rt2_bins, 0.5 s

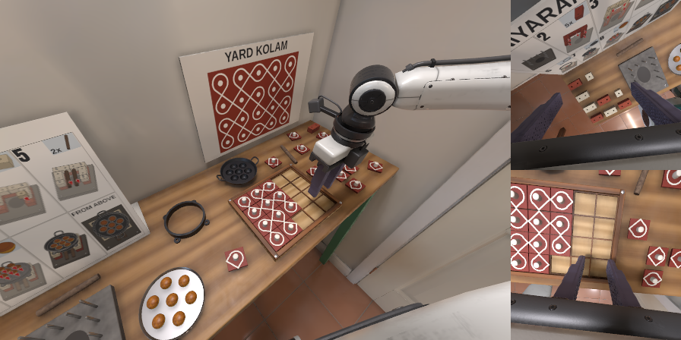R 413 -273 64, 9 3 -100, 32 -95 -1, 40. L 276 430 238, 0 0 -100, 0 -100 0, 128. Base. Head -16 45. Camera 148 -22 450, 68 -19 -71, -27 -96 0

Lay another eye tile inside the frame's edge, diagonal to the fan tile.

0 136 53 125 125 139 77 174 128 128 128 128 128 128 0 128 128 128 128 128
